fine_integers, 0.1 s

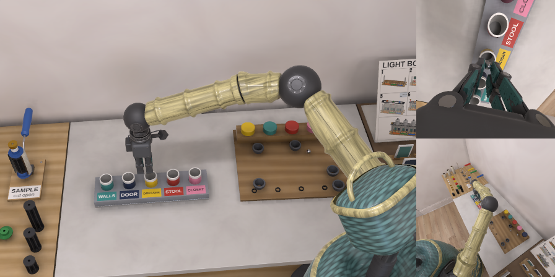R 843 131 121, 0 0 -100, -86 52 0, 15. Base. Camera -207 633 1551, 54 -39 -75, -59 -81 0
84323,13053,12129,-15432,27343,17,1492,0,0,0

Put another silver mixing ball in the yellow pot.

84344,13038,11703,-15425,27345,14,1206,10,1,0
